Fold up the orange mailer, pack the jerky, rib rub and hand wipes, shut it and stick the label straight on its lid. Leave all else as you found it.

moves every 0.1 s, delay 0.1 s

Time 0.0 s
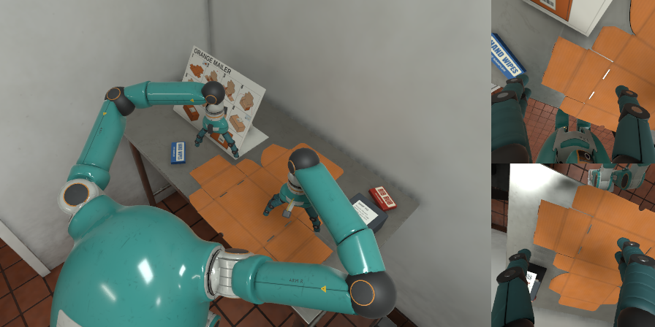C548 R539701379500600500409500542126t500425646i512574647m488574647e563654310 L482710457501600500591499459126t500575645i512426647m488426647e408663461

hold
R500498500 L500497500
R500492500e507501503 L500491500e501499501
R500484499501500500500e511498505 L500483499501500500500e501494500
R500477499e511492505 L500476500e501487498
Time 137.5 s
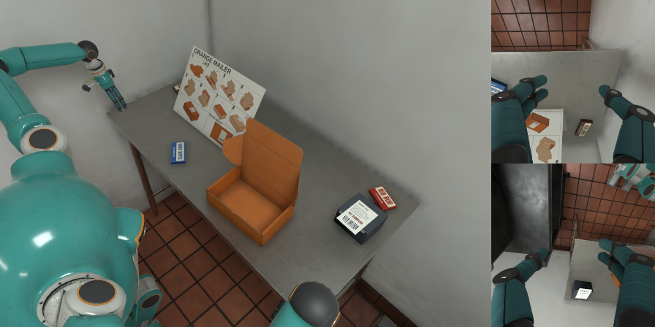C548 R532682299509599511422500562077t500452646i512546647m488547647e472632242 L381708526514598511440500580078t500548645i512453647m488453647e324635468

B511535471
B511533472
B510531473
B509529475
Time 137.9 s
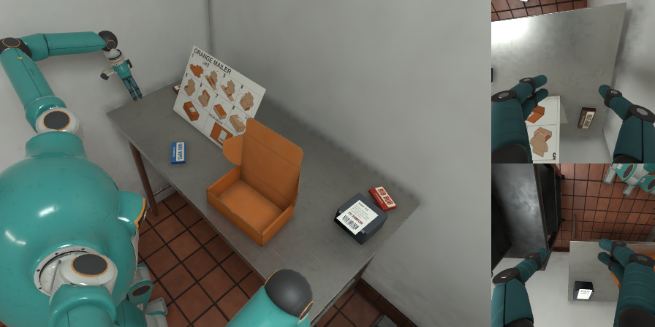C548 R524682303510599510427500569077t500452646i512546647m488547647e460632251 L394708542515598509447500585078t500548645i512453647m488453647e332635489

B508526479
B507523482
B506520484
B505516487
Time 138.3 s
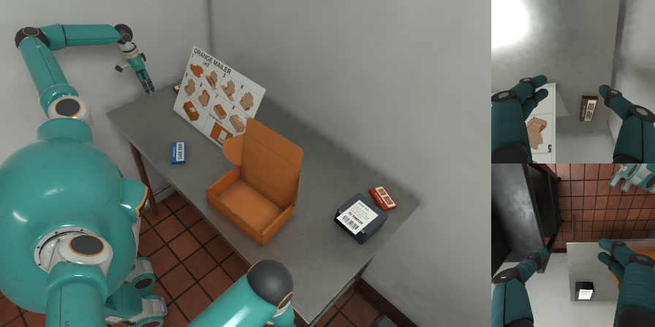C548 R519682307511599509432501573077t500452646i512546647m488547647e452632258 L403709554515598508453500588078t500548645i512453647m488453647e338635503

B503511490
B502506494
L500499499 B501503498
hold
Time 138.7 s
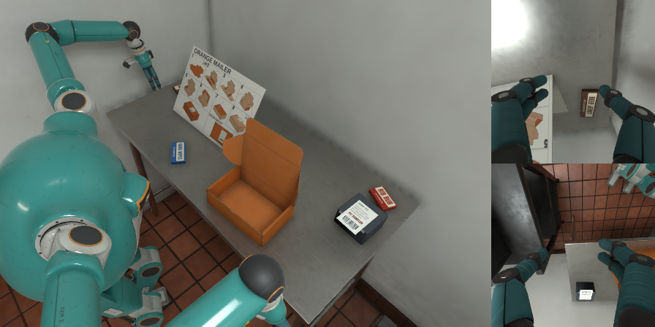C548 R517682308511599509434501575077t500452646i512546647m488547647e449632260 L408709558516598508455500589078t500548645i512453647m488453647e340635508

hold
hold
L503502507
L507504515500499500500
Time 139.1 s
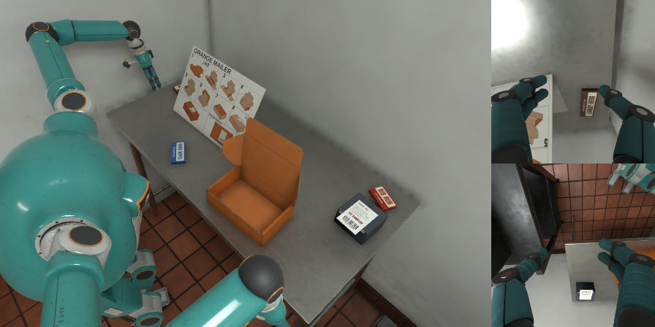C548 R517682308511599509434500575077t500452646i512546647m488547647e449632260 L408709559516598508455500589078t500548645i512453647m488453647e341635508

L512507525500498499500
L515510532501498499500
L517511536501498499500
L517510536501498499500
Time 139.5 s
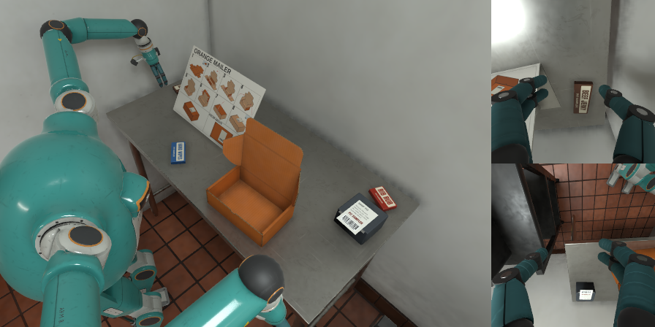C548 R517682308511599509434500575077t500452646i512546647m488547647e449632260 L414713572517598508452501588078t500548645i512453647m488453647e353636515

L519510532
L520511528502499499500
L523511523
L525511519
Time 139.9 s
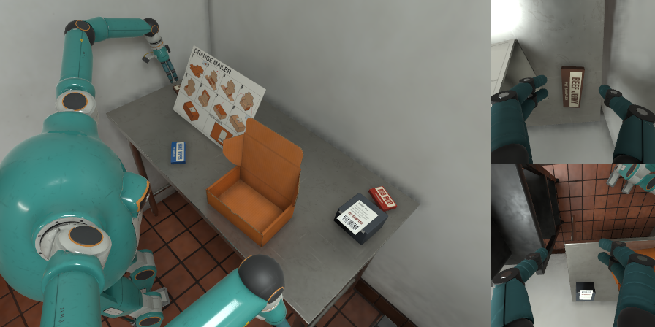C548 R517682308511599509434500575077t500452646i512546647m488547647e449632260 L424717584518598510451500587078t500548645i512453647m488453647e370640520

L526512516
L525512515
L520509512
L514506508
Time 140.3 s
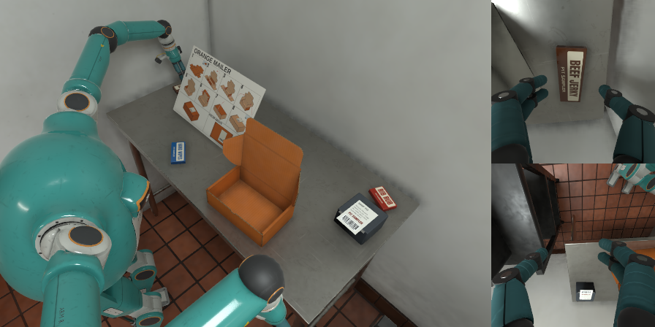C548 R517682308511599509434500575077t500452646i512546647m488547647e449632260 L434722591518598510451500587078t500548645i512453647m488453647e385647523

L507503504
hold
hold
L500507500500499500500
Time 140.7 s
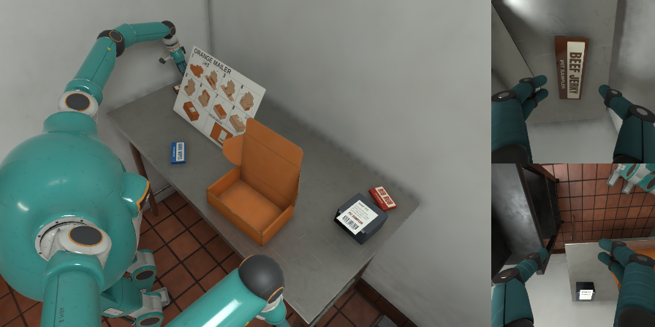C548 R517682308511599509434500575077t500452646i512546647m488547647e449632260 L436723592518598510451500587078t500548645i512453647m488453647e388648523

L501515499
L502522498500499500500
L502526498e506509500
L501526499500499500500e507510499
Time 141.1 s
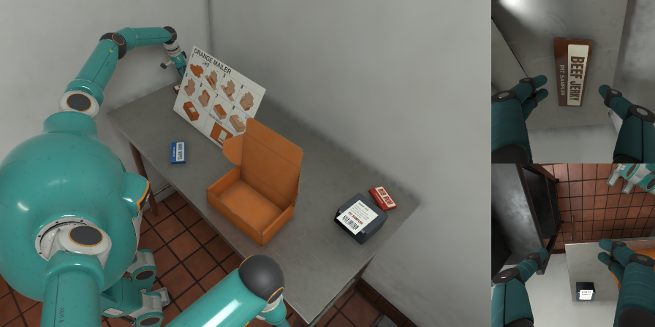C548 R517682308511599509434500575077t500452646i512546647m488547647e449632260 L437732591518598510450500586078t500548645i512453647m488453647e390652523

L500521500
L499513500
hold
hold
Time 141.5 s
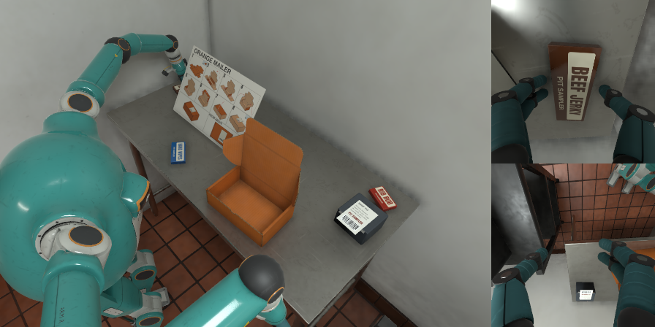C548 R517682308511599509434500575077t500452646i512546647m488547647e449632260 L436738591518598510449500586078t500548645i512453647m488453647e391655523

hold
Lt500495501i500504500m500504500
L500500500501500500500t500487501i500512500m500512500
hold
Lt500489500i500512500m500512500
